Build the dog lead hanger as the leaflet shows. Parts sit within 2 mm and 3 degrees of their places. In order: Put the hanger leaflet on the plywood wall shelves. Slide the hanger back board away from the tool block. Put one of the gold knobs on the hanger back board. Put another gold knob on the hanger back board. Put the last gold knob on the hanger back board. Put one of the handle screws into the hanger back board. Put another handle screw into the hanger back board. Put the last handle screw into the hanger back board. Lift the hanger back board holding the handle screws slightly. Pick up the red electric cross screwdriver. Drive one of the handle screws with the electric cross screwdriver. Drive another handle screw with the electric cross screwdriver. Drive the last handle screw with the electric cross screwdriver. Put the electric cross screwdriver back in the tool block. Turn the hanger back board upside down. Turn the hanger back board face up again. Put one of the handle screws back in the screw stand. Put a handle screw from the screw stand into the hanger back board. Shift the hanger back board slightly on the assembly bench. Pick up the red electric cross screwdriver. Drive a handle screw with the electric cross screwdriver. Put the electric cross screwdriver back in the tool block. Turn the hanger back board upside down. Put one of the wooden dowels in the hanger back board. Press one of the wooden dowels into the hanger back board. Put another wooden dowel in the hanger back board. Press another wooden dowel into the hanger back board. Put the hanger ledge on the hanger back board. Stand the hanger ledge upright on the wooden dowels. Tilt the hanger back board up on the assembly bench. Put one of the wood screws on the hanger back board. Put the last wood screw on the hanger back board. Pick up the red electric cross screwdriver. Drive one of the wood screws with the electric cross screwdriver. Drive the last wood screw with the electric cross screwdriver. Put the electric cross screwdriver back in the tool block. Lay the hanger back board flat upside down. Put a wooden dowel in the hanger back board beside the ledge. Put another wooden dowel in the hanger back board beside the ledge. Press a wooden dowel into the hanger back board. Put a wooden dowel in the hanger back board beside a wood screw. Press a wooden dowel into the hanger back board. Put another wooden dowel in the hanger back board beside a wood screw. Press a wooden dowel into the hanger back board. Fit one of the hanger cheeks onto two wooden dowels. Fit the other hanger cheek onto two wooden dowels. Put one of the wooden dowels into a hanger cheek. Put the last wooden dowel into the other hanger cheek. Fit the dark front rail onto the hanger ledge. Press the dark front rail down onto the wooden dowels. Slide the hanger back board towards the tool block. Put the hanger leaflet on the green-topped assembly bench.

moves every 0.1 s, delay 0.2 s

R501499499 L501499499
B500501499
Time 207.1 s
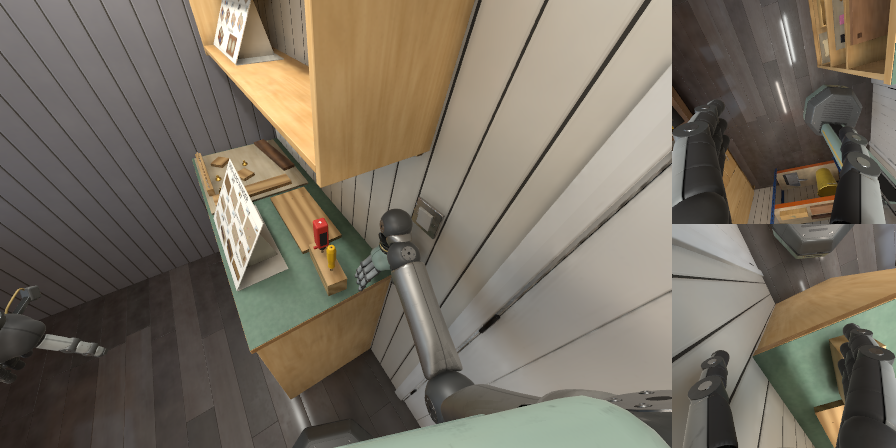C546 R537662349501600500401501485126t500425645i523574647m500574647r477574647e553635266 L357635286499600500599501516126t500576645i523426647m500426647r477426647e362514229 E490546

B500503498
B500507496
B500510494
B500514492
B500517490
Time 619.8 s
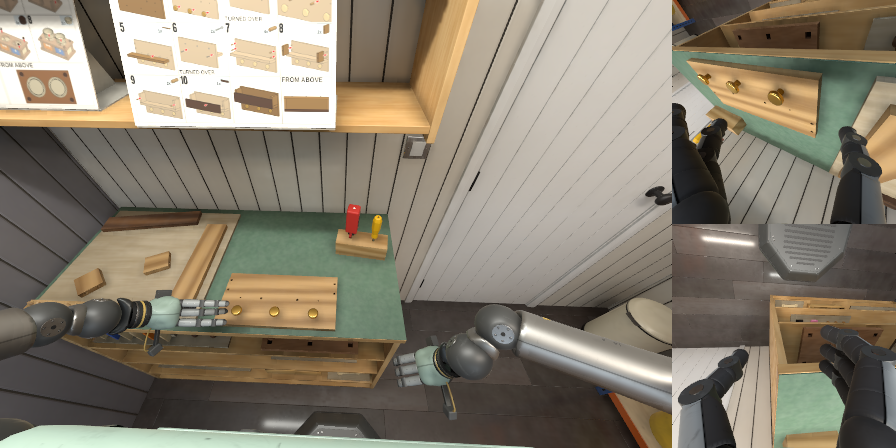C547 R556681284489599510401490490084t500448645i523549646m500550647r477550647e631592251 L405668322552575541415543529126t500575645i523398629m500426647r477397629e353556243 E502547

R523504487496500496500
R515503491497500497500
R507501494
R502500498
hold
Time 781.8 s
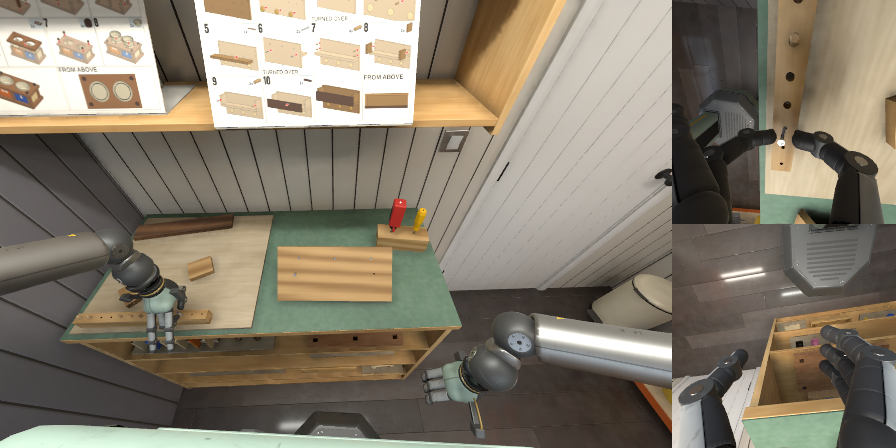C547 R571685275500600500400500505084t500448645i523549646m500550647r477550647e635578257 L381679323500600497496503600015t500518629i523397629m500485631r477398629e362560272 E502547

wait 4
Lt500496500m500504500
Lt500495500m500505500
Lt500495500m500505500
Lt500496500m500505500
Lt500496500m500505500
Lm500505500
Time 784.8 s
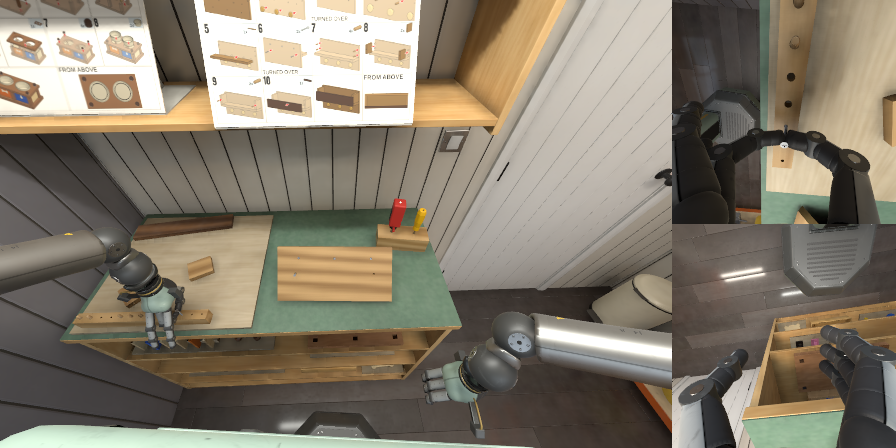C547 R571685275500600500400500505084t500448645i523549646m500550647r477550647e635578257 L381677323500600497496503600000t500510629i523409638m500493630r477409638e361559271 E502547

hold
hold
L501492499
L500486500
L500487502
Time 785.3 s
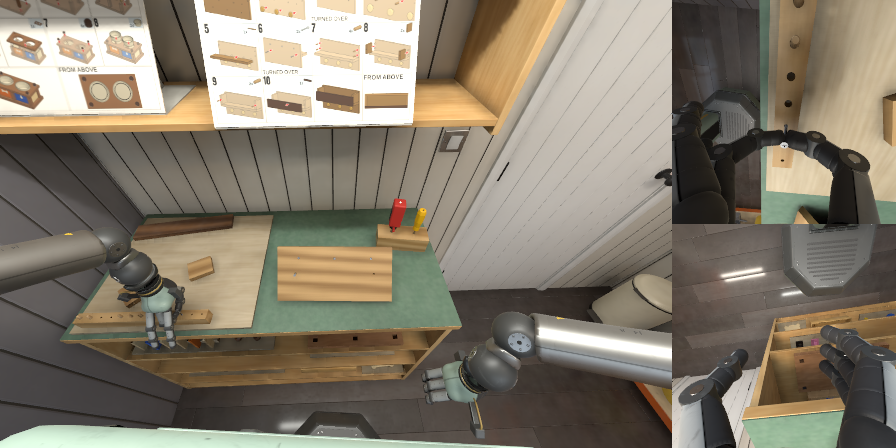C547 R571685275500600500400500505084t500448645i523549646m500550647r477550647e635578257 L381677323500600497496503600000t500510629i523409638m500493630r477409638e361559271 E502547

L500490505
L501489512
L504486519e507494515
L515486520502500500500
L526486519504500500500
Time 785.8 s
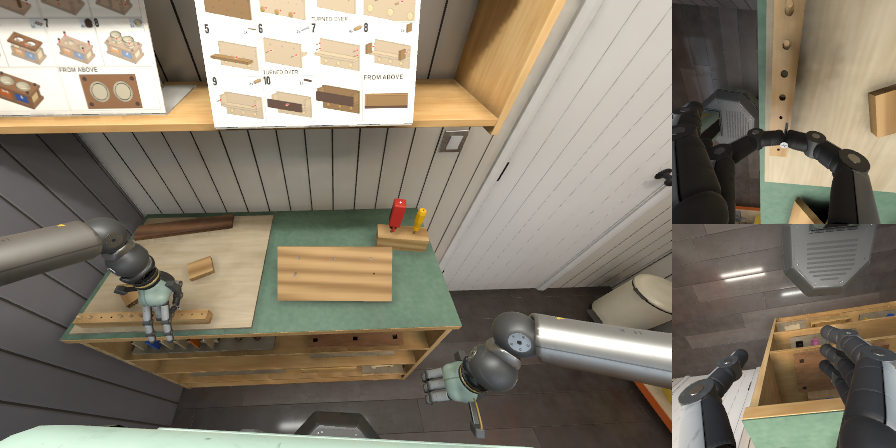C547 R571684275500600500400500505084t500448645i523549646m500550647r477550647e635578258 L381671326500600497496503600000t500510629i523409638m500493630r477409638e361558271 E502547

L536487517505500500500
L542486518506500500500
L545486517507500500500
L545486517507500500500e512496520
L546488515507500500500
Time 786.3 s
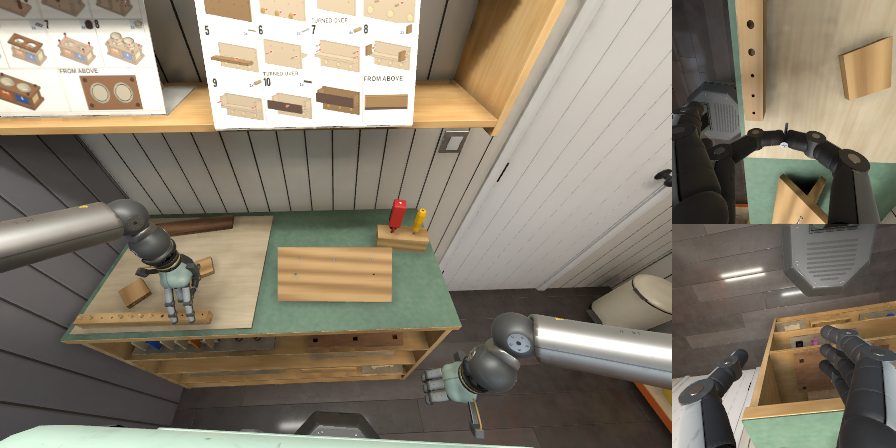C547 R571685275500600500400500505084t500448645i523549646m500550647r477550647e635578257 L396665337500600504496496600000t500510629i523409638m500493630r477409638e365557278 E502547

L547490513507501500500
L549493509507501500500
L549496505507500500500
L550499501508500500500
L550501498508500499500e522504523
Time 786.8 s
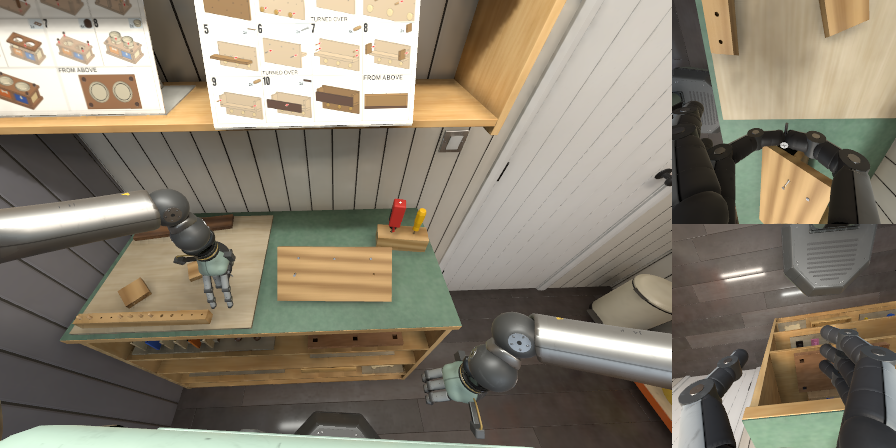C547 R571685275500600500400500505084t500448645i523549646m500550647r477550647e635578257 L418659345500599516497484599000t500510629i523409638m500493630r477409638e372556289 E502547

L550502497507500499500
L550502497507501500500
L550502497508501500500
L551502496508500500500
L550502496508500500500
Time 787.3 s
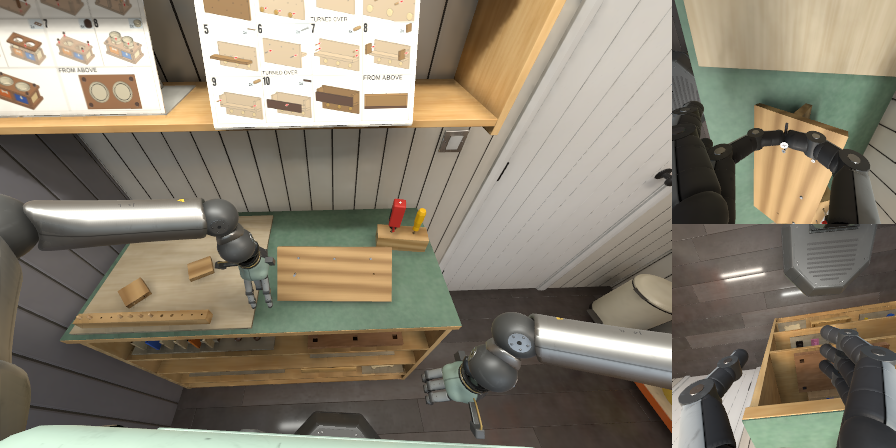C547 R571685275500600500400500505084t500448645i523549646m500550647r477550647e635578257 L448660346500595530497470595000t500510629i523409638m500493630r477409638e385559302 E502547

L550502496508500500500e545508525
L550502496508500500500
L549502497508500500500
L549502496508501500500
L549502496508501500500
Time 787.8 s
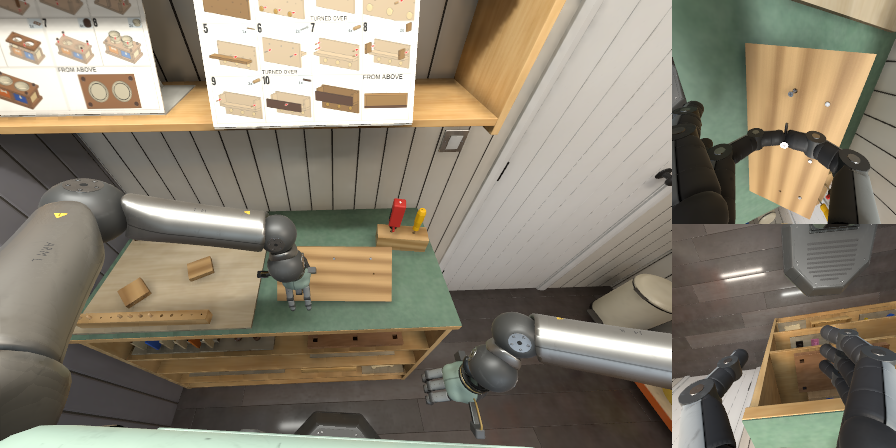C547 R571684275500600500400500505084t500448645i523549646m500550647r477550647e635578257 L475661344500590544497456590000t500510629i523409638m500493630r477409638e408564314 E502547

L548502496508500500500e557510507
L550502496508500499500e563500505
L548502497507500500500e560499501
L548501497507500500500e554508495
L546502497506500500500e547516490
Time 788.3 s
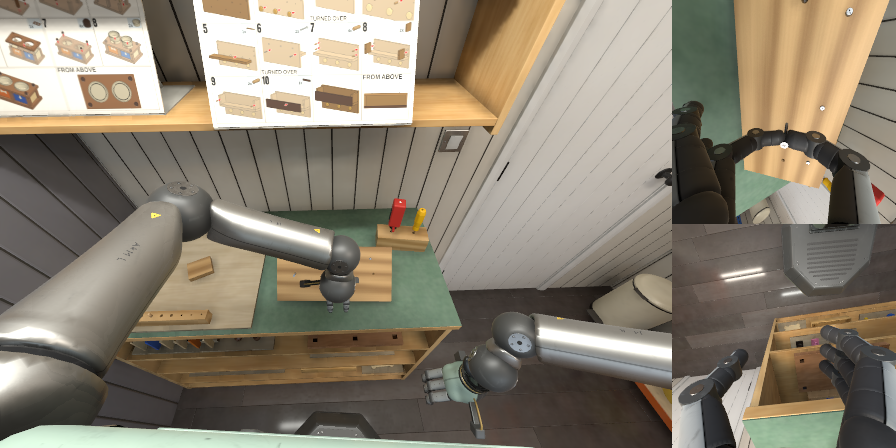C547 R571684275500600500400500505084t500448645i523549646m500550647r477550647e635578257 L502662343501583556498444583000t500510629i523409638m500493630r477409638e438569319 E502547

L543503497506500500500
L533505501505500500500
L522508505504501499500
L512511508
L504510509
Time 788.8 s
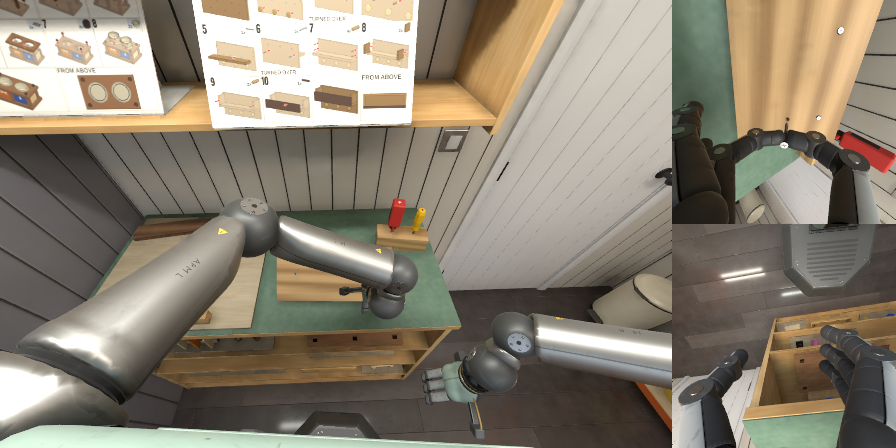C547 R570685275500600500400500505084t500448645i523549646m500550647r477550647e634578257 L524664343501576564498436576000t500510629i523409638m500493630r477409638e463575314 E502547

L500505506
L499501501500500500500
hold
hold
hold
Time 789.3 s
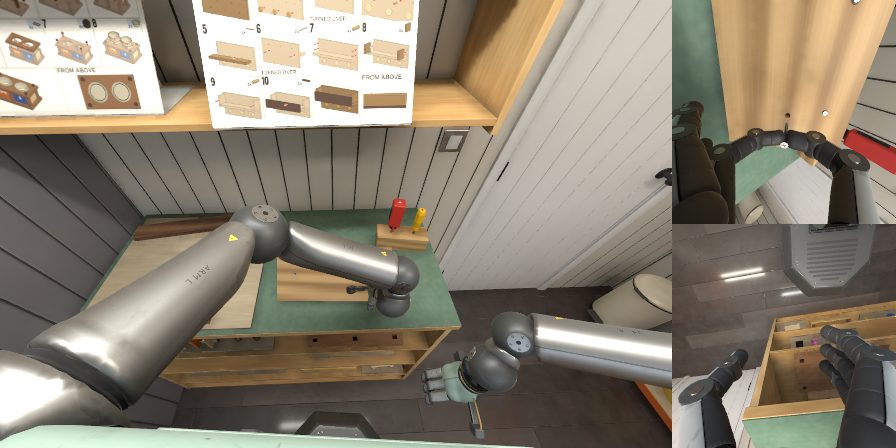C547 R571685275500600500400500505084t500448645i523549646m500550647r477550647e634578257 L529669347501575566498434575000t500510629i523409638m500493630r477409638e466576313 E502547

hold
hold
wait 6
L497499498
hold
hold
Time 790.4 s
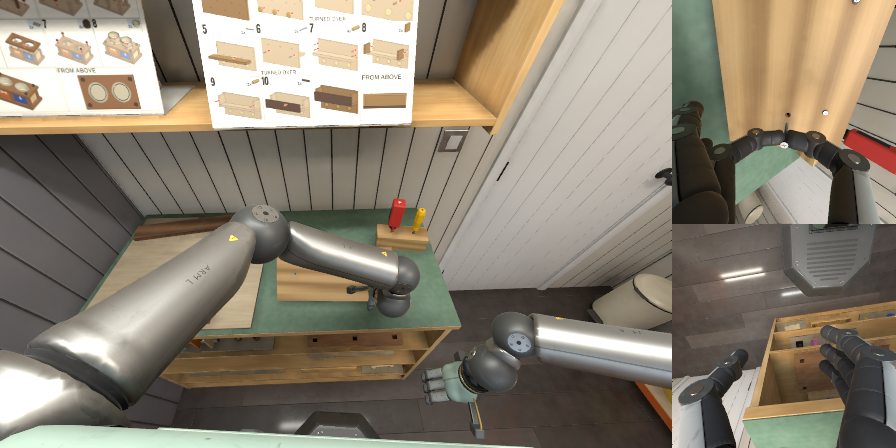C547 R571685275500600500400500505084t500448645i523549646m500550647r477550647e634578257 L529668347501575566498434575000t500510629i523409638m500493630r477409638e466576313 E502547

hold
L498502502499501499500
L497504505498501498500
L496504507498502498500
L496503505498502498500
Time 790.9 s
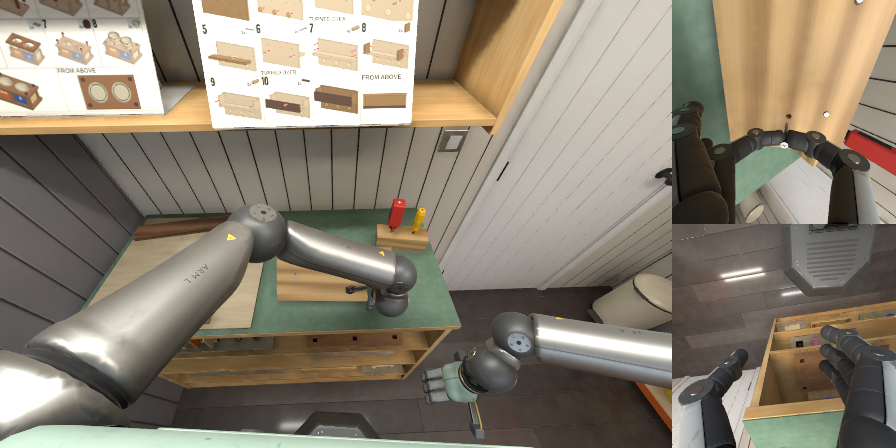C547 R570685275500600500400500505084t500448645i523549646m500550647r477550647e634578257 L529669347502576566498435576000t500510629i523409638m500493630r477409638e465576314 E502547

L497501502
L499500500
hold
hold
hold
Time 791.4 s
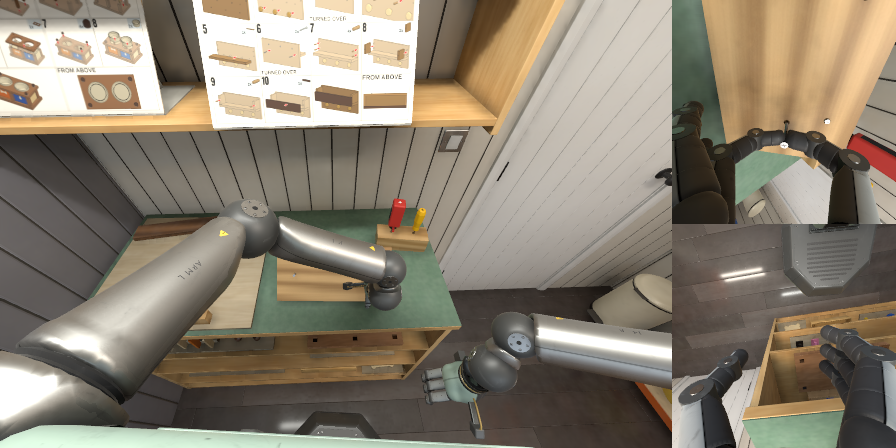C547 R571685275500600500400500505084t500448645i523549646m500550647r477550647e634578257 L528671350505577564498436577000t500510629i523409638m500493630r477409638e461575315 E502547

hold
L498499499
hold
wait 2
L499499499499500500500t500499500m500504498
L499500500
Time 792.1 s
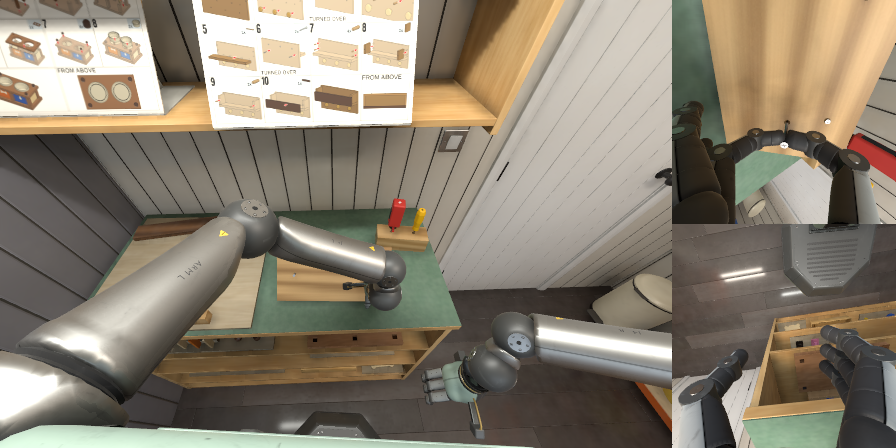C547 R571685275500600500400500505084t500448645i523549646m500550647r477550647e634578257 L528671350505577564498436577000t500510629i523409638m500493630r477409638e461575315 E502547

L499501501
hold
L499501500
L499501501
L499501501
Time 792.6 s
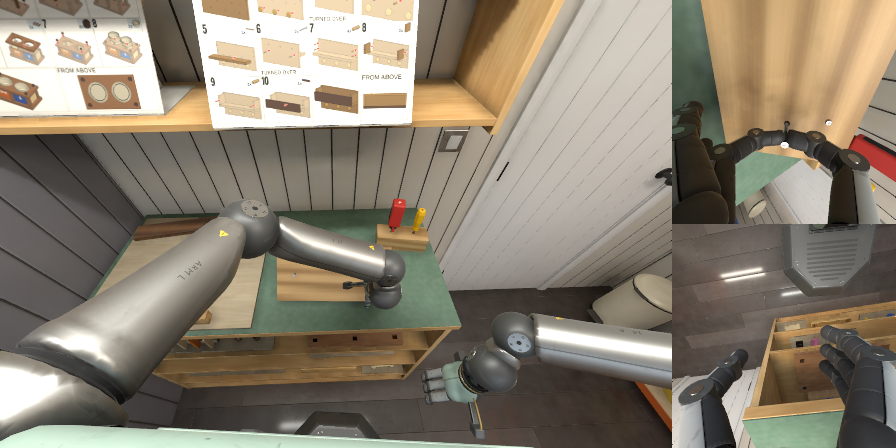C547 R571685275500600500400500505084t500448645i523549646m500550647r477550647e634578257 L528671350505578563498437578000t500511629i523409638m500494630r477409638e461575315 E502547

L499501500500500500500
L499501501
L499501501
L499501501
L499501501
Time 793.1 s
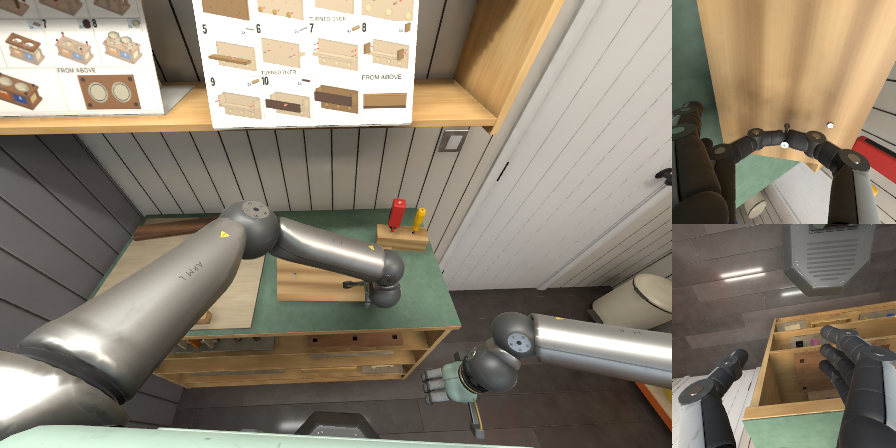C547 R571685275500600500400500505084t500448645i523549646m500550647r477550647e634578257 L528673351505578563498437578000t500511629i523409638m500494630r477409638e461575315 E502547

L499501501
hold
hold
hold
hold
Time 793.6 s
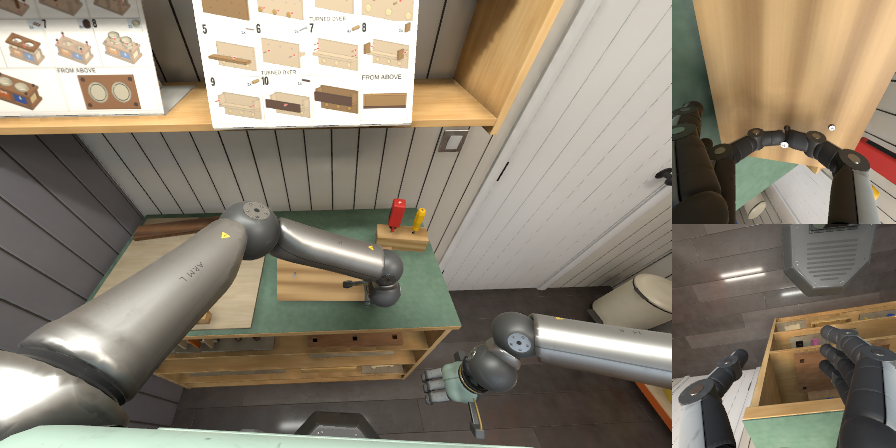C547 R571685275500600500400500505084t500448645i523549646m500550647r477550647e634578257 L528673352505578563498437578000t500511629i523409638m500494630r477409638e462576314 E502547

Lm500503498
Lt500499500m500501500
Lt500501500m500499500
hold
Lt500501500
Lt500502500m500499500
Lt500503500m500498500
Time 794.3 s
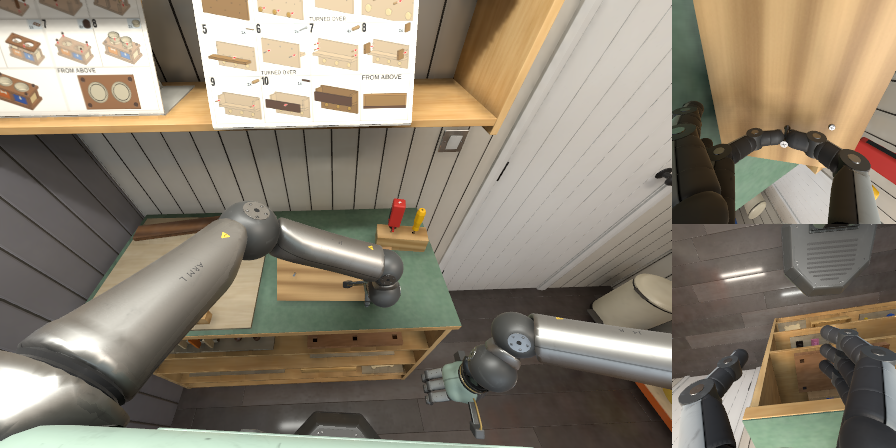C547 R571685275500600500400500505084t500448645i523549646m500550647r477550647e634578257 L528673352505578563498437578001t500511629i523409638m500492631r477409638e462576315 E502547

Lt500507500i500497498m500493500r500497498
Lt500507500i500493495m500492500r500493495
Lt500504500i500492494r500491493
Li500493494m500496500r500492494
Li500495496r500494495
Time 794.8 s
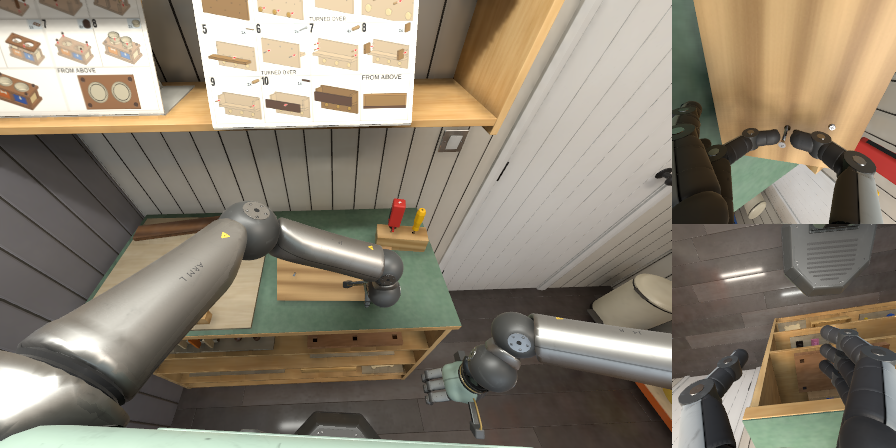C547 R571685275500600500400500505084t500448645i523549646m500550647r477550647e634578257 L528673352505578563498437578012t500517629i523406636m500487631r477407637e462576315 E502547

Li500496497
hold
Lr500498498
hold
hold
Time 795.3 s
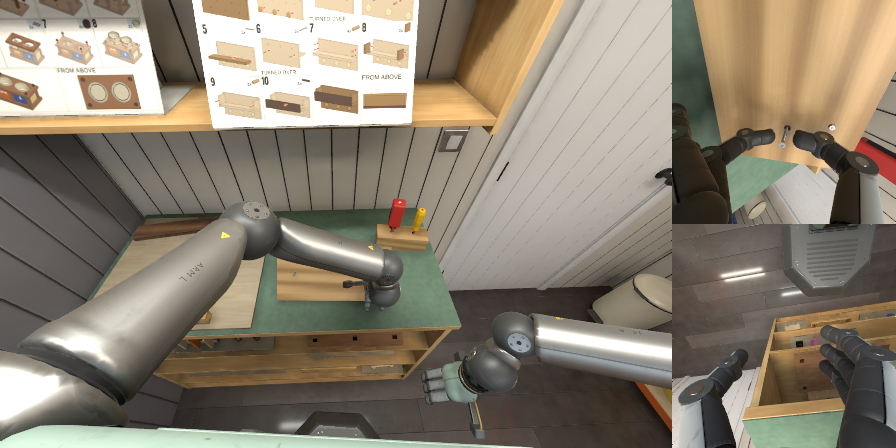C547 R571685275500600500400500505084t500448645i523549646m500550647r477550647e634578257 L528673352505578563498437578018t500519629i523398629m500483631r477399631e462576315 E502547

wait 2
L499494494
L499487488
L499485486
L498487488
L499492492
hold
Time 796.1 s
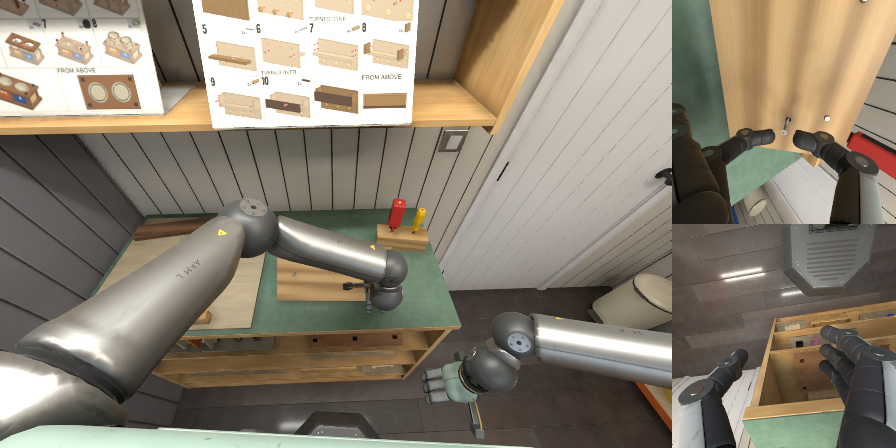C547 R571685275500600500400500505084t500448645i523549646m500550647r477550647e634578257 L528669348505578563498437578018t500519629i523398629m500483631r477399631e461575315 E502547

hold
L499499499
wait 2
Lt500499500m500501500r500498498
Lt500495500m500505500
hold
Lt500495500m500505500
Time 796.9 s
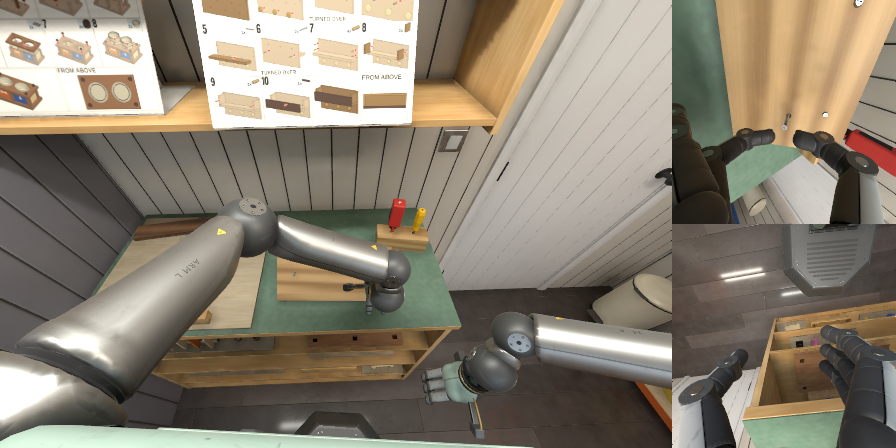C547 R571685275500600500400500505084t500448645i523549646m500550647r477550647e634578257 L528668347505578563498437578018t500518629i523398629m500483631r477399631e461574315 E502547

Lt500496500m500505500
Lt500497500m500505500
Lt500496500m500505500
Lt500496499m500506499
Lt500495499
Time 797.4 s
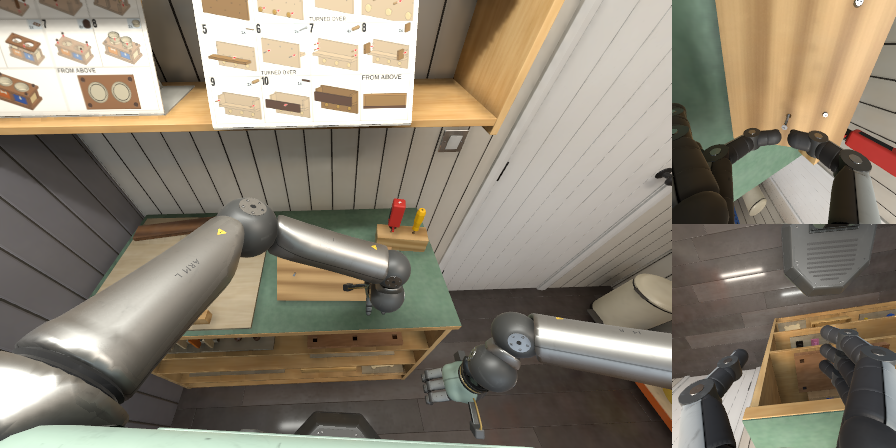C547 R571685275500600500400500505084t500448645i523549646m500550647r477550647e634578257 L528668347505578563498437578005t500513630i523398629m500490631r477400632e461574315 E502547

L499501500t500495500m500503500
L499503502t500499499m500502499r500498498
L500504502t500499498i500505504m500504498r500501500
L500504502t500498498i500506505m500505497r500502501
L499503502i500506505r500502501
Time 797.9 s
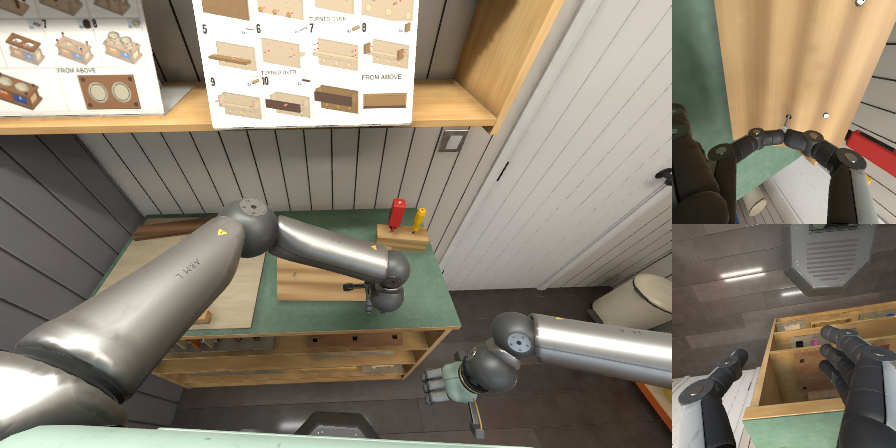C547 R571685275500600500400500505084t500448645i523549646m500550647r477550647e634578257 L528669347505578563498437578000t500508630i523398629m500494632r477400632e461575315 E502547

L499503502i500506504
L499502502i500506504r500498498
L499501502r500497498
L499501502
L499502502t500498499i500502501
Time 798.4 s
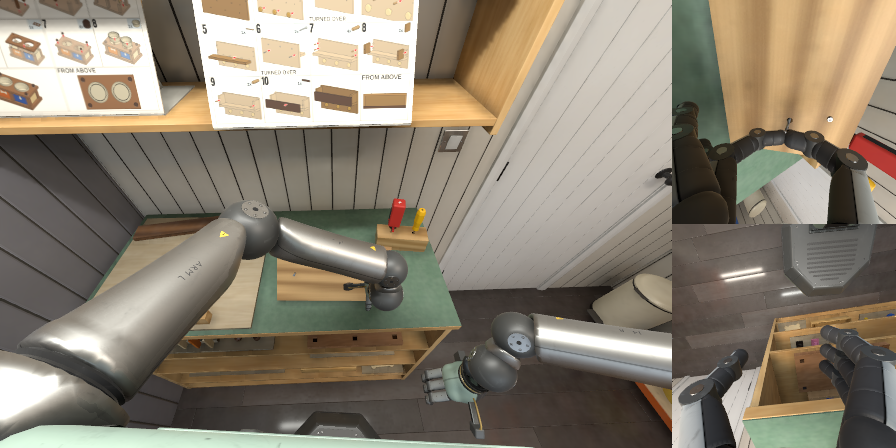C547 R571685275500600500400500505084t500448645i523549646m500550647r477550647e634578257 L529671349505578563498437578000t500509629i523406636m500495631r477407637e461575315 E502547

L499502502t500499499i500501501
L499501502m500503498
L499500501
hold
hold
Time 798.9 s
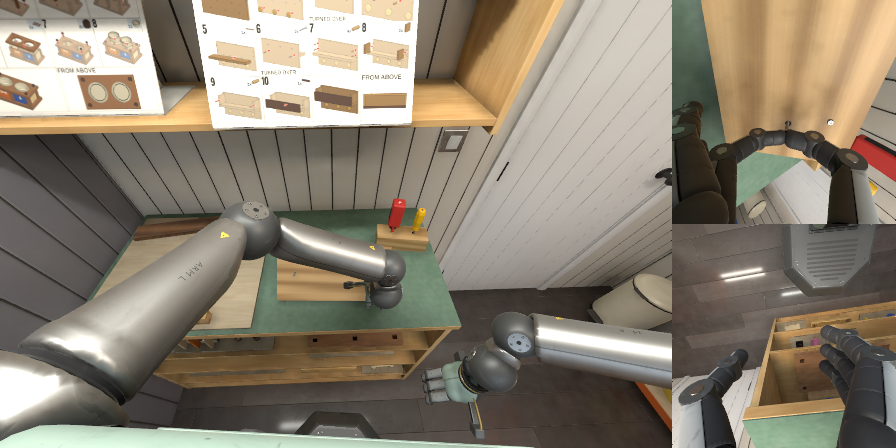C547 R571685275500600500400500505084t500448645i523549646m500550647r477550647e634578257 L529672351505578563498437578000t500509629i523409638m500495631r477404635e462576315 E502547

Lt500499499
hold
hold
hold
hold
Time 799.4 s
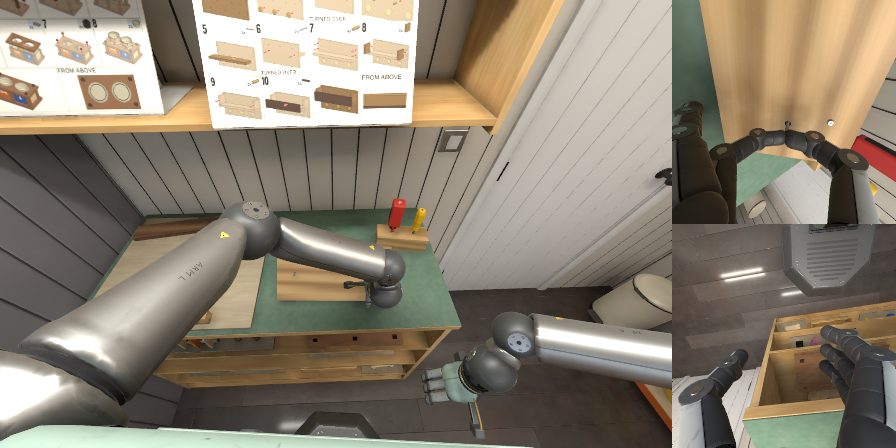C547 R571685275500600500400500505084t500448645i523549646m500550647r477550647e634578257 L529672351505578563498437578000t500510629i523409638m500495630r477404635e462576315 E502547

hold
hold
L499495495m500502499
L499491491t500499499
L499488488
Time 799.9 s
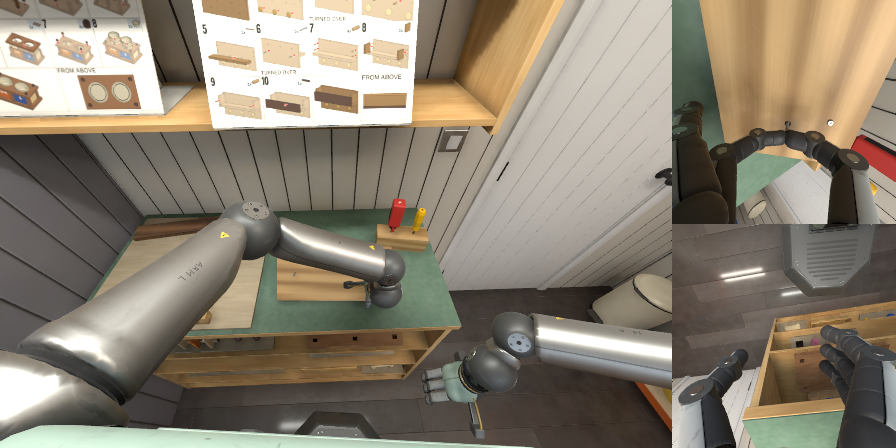C547 R571685275500600500400500505084t500448645i523549646m500550647r477550647e634578257 L529672351505578563498437578000t500510629i523409638m500495630r477404635e462576315 E502547

L499486488
L499487489
L499490491
L499494495
hold
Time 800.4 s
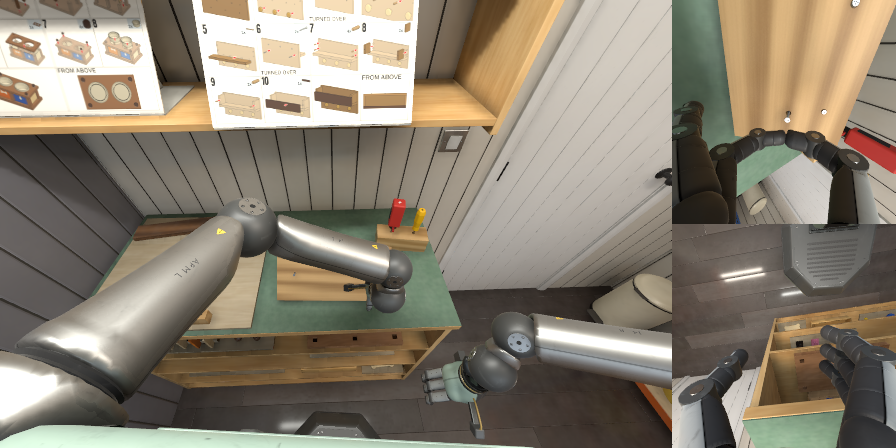C547 R571685275500600500400500505084t500448645i523549646m500550647r477550647e634578257 L529666345505578563498437578000t500510629i523409638m500495630r477404635e461574315 E502547

L499499499
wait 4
Lt500502502i500501501m500499502r500501501
Lt500514511i500505503m500484512r500506504
Lt500539520i500511506m500464520r500509506
Lt500554516i500514507m500447516r500514508
Lt500553506i500513506m500450507r500517508
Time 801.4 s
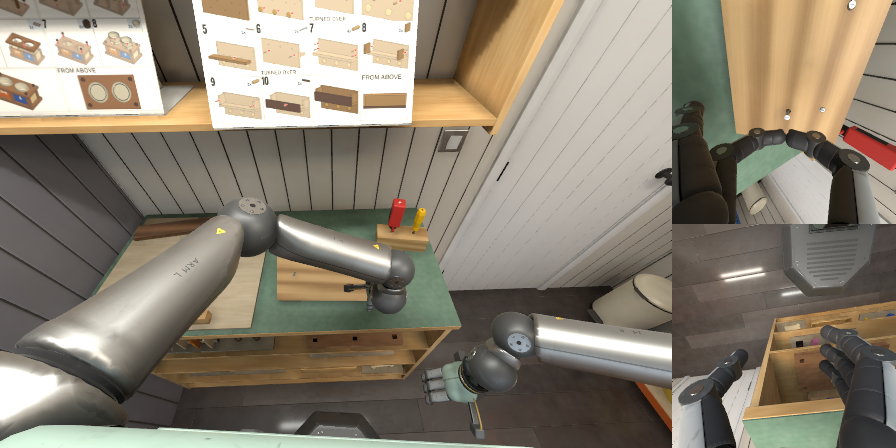C547 R571685275500600500400500505084t500448645i523549646m500550647r477550647e634578257 L529665345505578563498437578003t500513632i523410639m500492634r477406636e461574315 E502547

Lt500536498m500464498
Lm500480495
Lt500509497
Lm500497498
Lm500499499 B499496500
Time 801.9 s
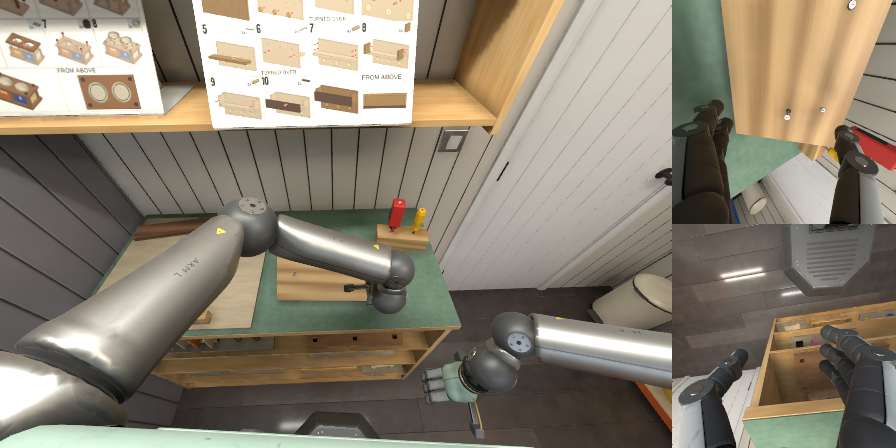C547 R571685275500600500400500505084t500448645i523549646m500550647r477550647e634578257 L529665345505578563498437578122t500571647i523425646m500431650r477425646e461574315 E502547

Lt500500499 B495486501
B490472503
B487460504
B486455503
B486458503
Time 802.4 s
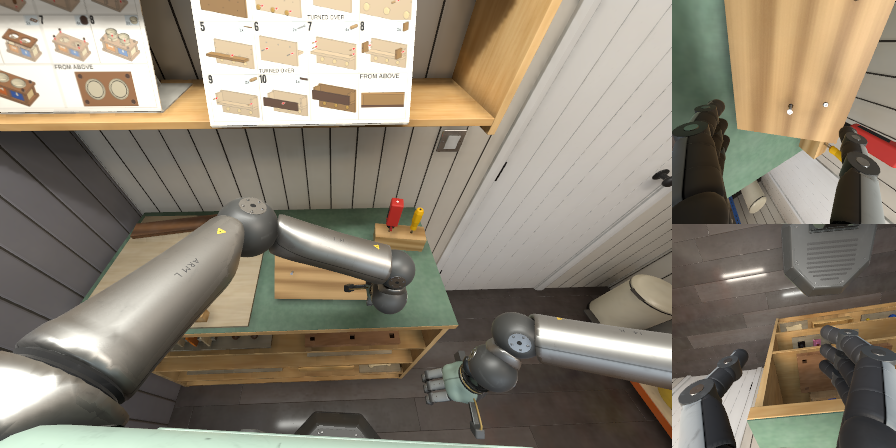C547 R572684275501600500400501505084t500448645i523549646m500550647r477550647e637578256 L530665344505578563498437578126t500575645i523426647m500426647r477426647e464574314 E502547

B489467503
B494481502
hold
hold
hold
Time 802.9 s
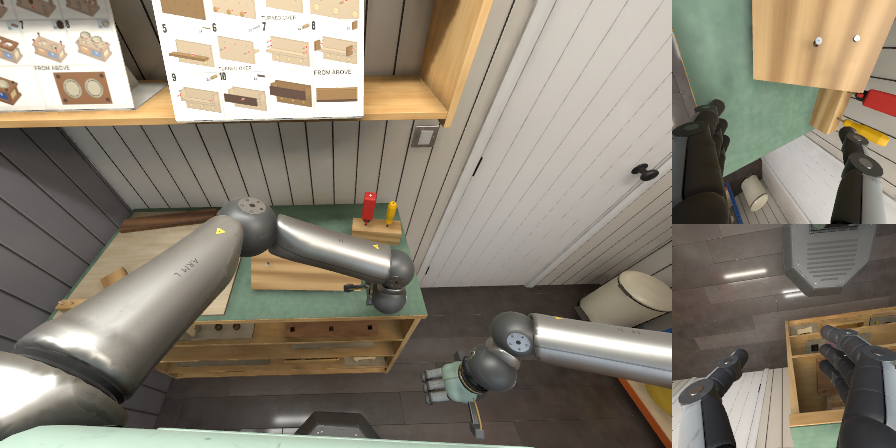C547 R569685276499600500400499505084t500448645i523549646m500550647r477550647e630579259 L527665345504578563499437578126t500575645i523426647m500426647r477426647e457574317 E502547

hold
hold
hold
hold
hold
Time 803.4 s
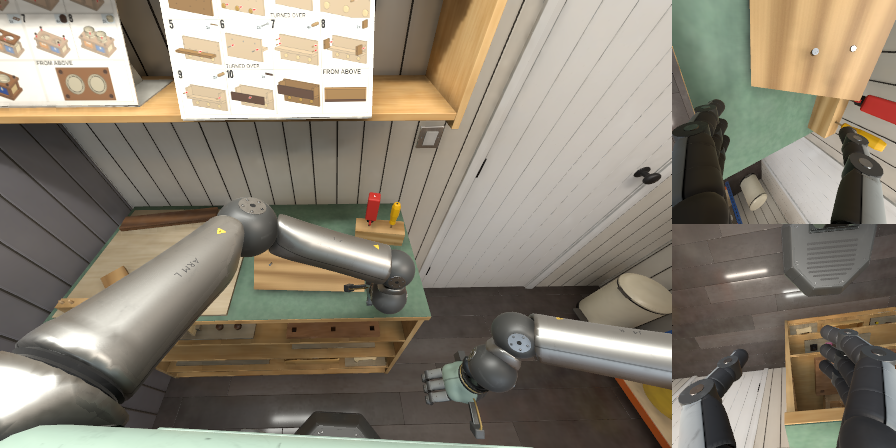C547 R571684275500600500400500505084t500448645i523549646m500550647r477550647e636578256 L529665344505578563498437578126t500575645i523426647m500426647r477426647e463574314 E502547

hold
hold
R496495509t500503500i500496501m500497500r500497500 L496498500500496498500t500496500i500503500m500503500r500503500
R493491521t500505500i500494501m500495500r500495500 L493497501499493495500t500492500i500507500m500507500r500507500
R488486534m500495500 L489496504498489492500t500490500i500509500m500509500r500509500
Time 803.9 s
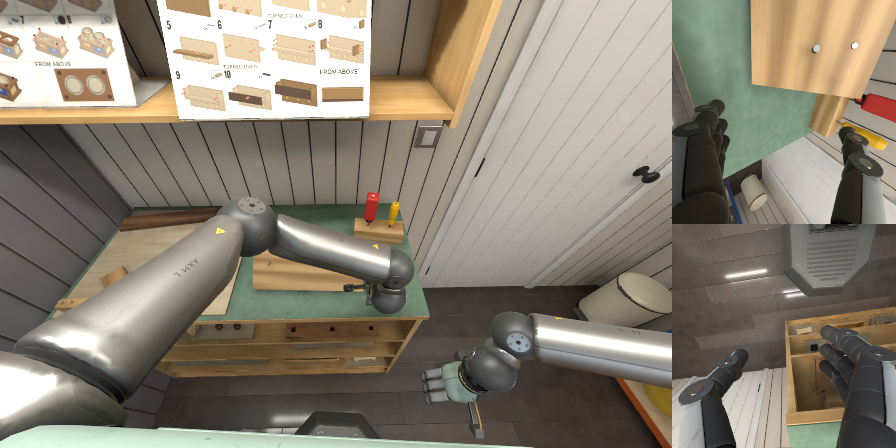C547 R570685275500600500400500505084t500448645i523549646m500550647r477550647e634578257 L529665345505578563498437578126t500575645i523426647m500426647r477426647e461574315 E502547

R484483543m500495500r500495500 L485496507498486491500t500489500i500510500m500510500r500510500
R482481548t500502500 L482496507498485490500t500491500i500510500m500510500r500510500
R482481549t500502500e479494537 L483495506498485490500t500493500i500511500m500511500r500511500
R482480550t500499500r500499500e477484541 L484495506498485490500t500494500i500511500m500511500r500511500
R482479550t500506500i500496500m500496500r500496500e475476542 L484495506497484490500t500494500i500511500m500511500r500511500
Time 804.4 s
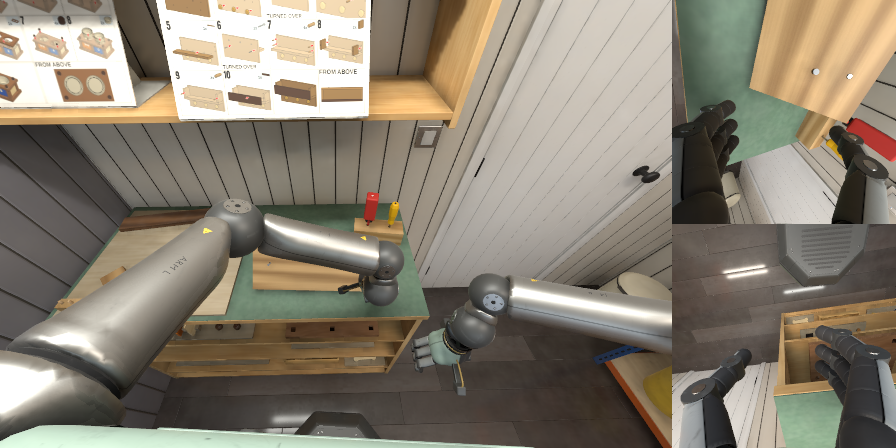C547 R564678294500600500400500505074t500452645i523544647m500544647r477544647e628579270 L522664347503579561474442577105t500562645i523439647m500439647r477439647e454576316 E502547

R482480550t500501500i500499500m500499500r500499500e472474540 L484495506497484489500t500494500i500511500m500511500r500511500
R482480551t500503500i500499500m500499500r500498500e471475536 L483495506498485489500t500493500i500511500m500511500r500511500
R482479551502500499500t500501500i500501500m500502500r500501500 L483495506498485490500t500492500i500511500m500511500r500511500
R481479550504500499500t500501500 L483495506498484490500t500491500i500512500m500511500r500512500
R482480548508500499500 L484495506498484490500t500490500i500512500m500512500r500512500
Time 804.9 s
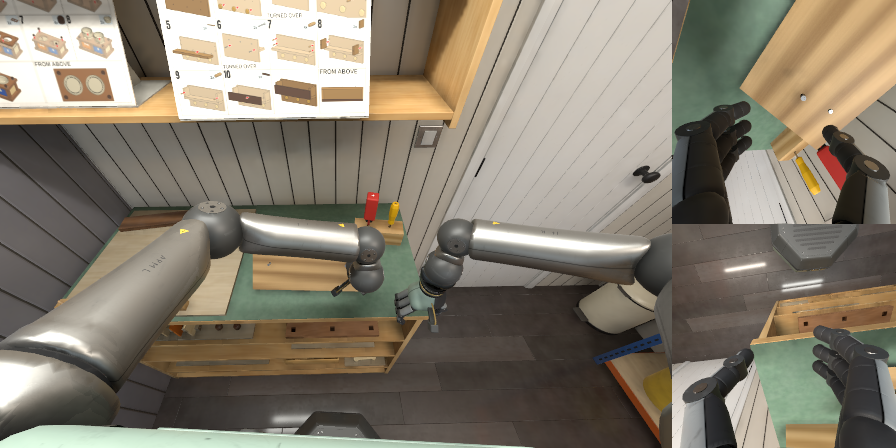C547 R555667322500600500400500505069t500455645i523542647m500541647r477542647e615567291 L514662351501582558442453567081t500554645i523456647m500456647r477455647e444578316 E502547

R482480548512501499500r500501500 L484495506498485490500t500490500i500512500m500512500r500512500
R481480548515501499500 L484495506498485490500t500490500i500512500m500512500r500512500
R481480549517501499500e483491512 L483495506498485489500t500490500i500512500m500512500r500512500
R482480548518501499500e483491511 L483496506497485489500t500489500i500512500m500512500r500512500
R482480548518501499500e480494511 L483496506497485490500t500489500i500506500m500506500r500506500
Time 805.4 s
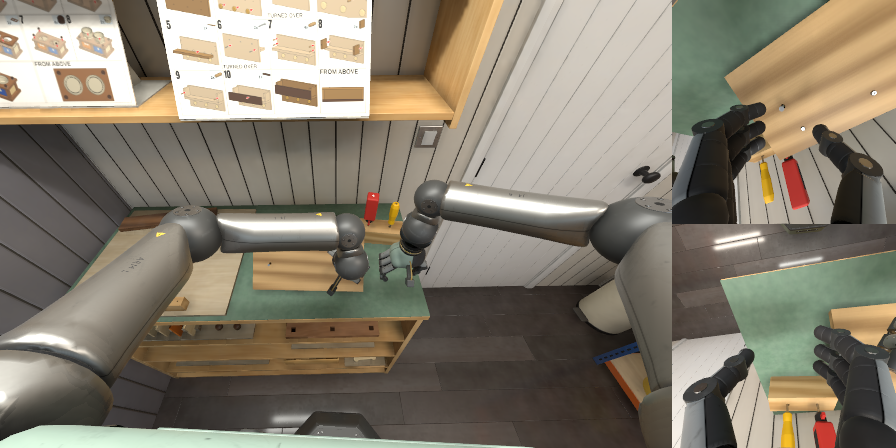C547 R546657349502599516400501506070t500456645i523542647m500543647r477542647e603562301 L506660355501584554418469548052t500542645i523473647m500472647r477473647e434580316 E502547

R481481548517501499500e480501510 L483495506498484490500t500488499i500505499m500506499r500505499
R482481547517501499500 L484495506498485490500t500488499
R482481547517501499500 L484495507498485490500t500487500
R483483546516501499500 L484495506498485490500t500496498i500503499m500503499r500503499
R486491542514501499500 L484495506497485490500t500484494i500510497m500510497r500510497
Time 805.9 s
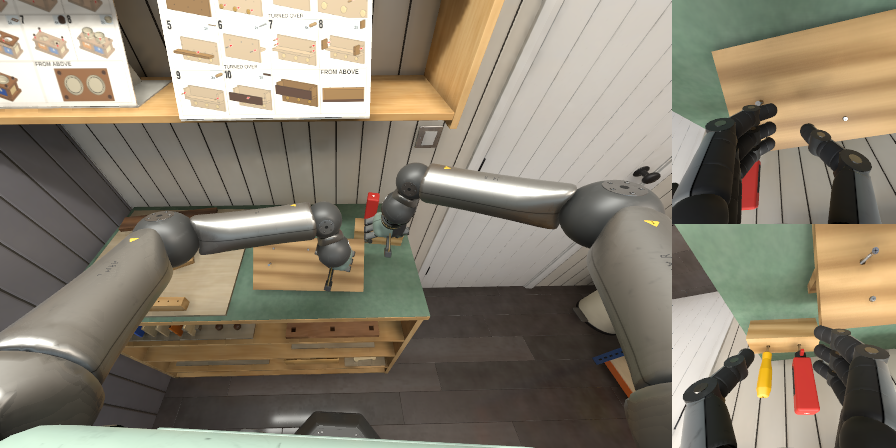C547 R537646377504589546400501508070t500456645i523542647m500543647r477543647e593560306 L498658359502586551403489523025t500527645i523484646m500484647r477484646e424582314 E502547

R491500536510500499500 L484496506497485490500t500498500i500500501m500500501r500501500
R496507525506500500500 L484496506498484490500t500498501i500498501m500498501r500498501
R499509515 L485495506498484490500t500499501i500499501m500499501r500499501
R501506505 L485495506498485490500t500486494i500508497m500507497r500507498
R501502500501499500500 L484495506498485490500t500500501i500499500m500498500r500499500
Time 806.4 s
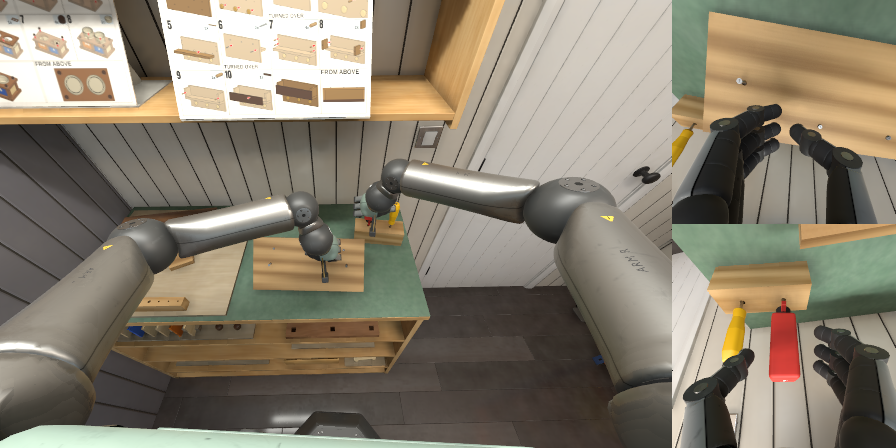C547 R531643398507578562400501510070t500456645i523542647m500543647r477543647e584562310 L490656362504588548400506497009t500516643i523488646m500489646r477489645e415583311 E502547

L484495505498485490500r500497501e484500494
L485495505498485490500e485498495
L484495507498484489500i500497501r500497501
L484496507497485489500
L484496506497485490500
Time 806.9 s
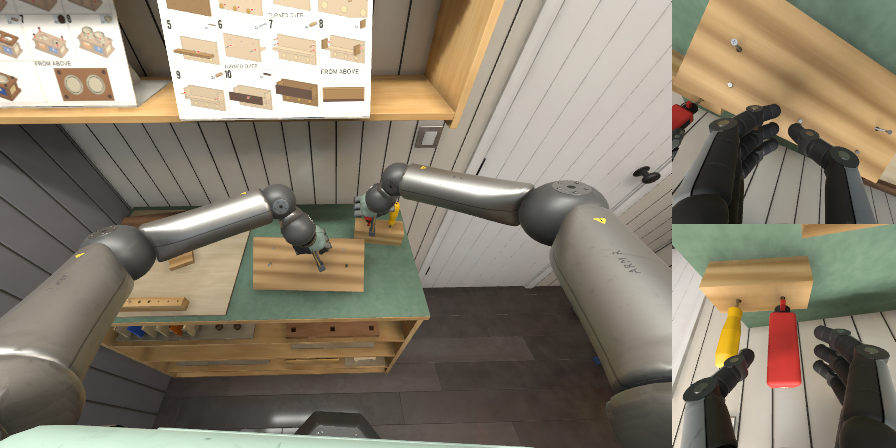C547 R532645401506577564400500509070t500456645i523542647m500543647r477543647e583563310 L481653367508589546410526466011t500515644i523487646m500486646r477486646e406583307 E502547

L485495506498485490500
L484495506498484490500
L485495505498485490500
L485495506498485490500
L484496506497485490500
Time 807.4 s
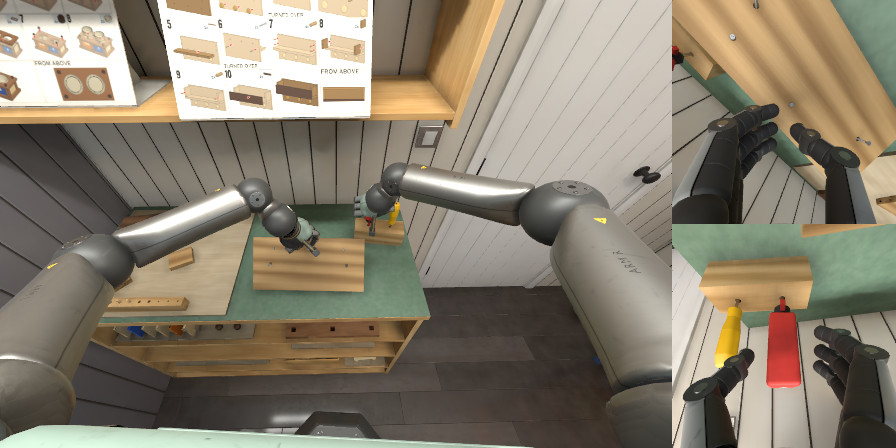C547 R532645400506577564400500509070t500456645i523542647m500543647r477543647e583563310 L472651371512589544430540440013t500516645i523485646m500485646r477485646e399584303 E502547

L484496506497485490500
L485496506497484490500
L486496507497484491500
L487496508496484491500
L487497508496484491500
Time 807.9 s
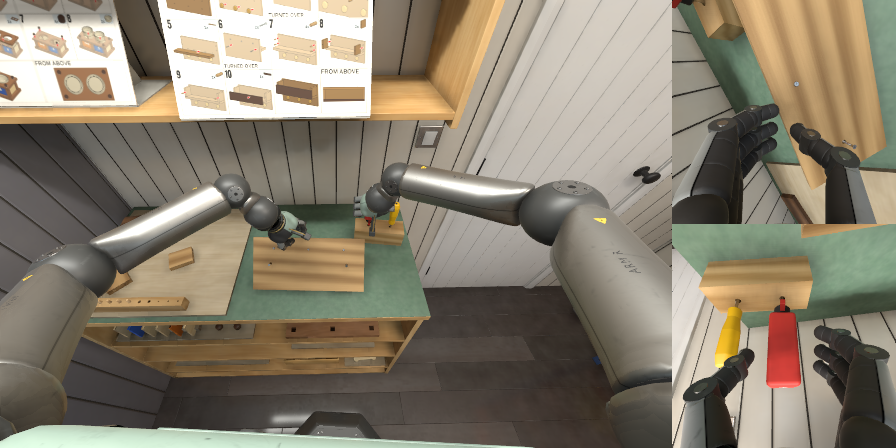C547 R532645400506577564400500509070t500456645i523542647m500543647r477543647e583563310 L464650375516588544458546422013t500516645i523485646m500485646r477485646e393585299 E502547

L487498507496485492500
L486497508495484492500
L485497508495484492500
L485499509495484492500
L484501510495484492500
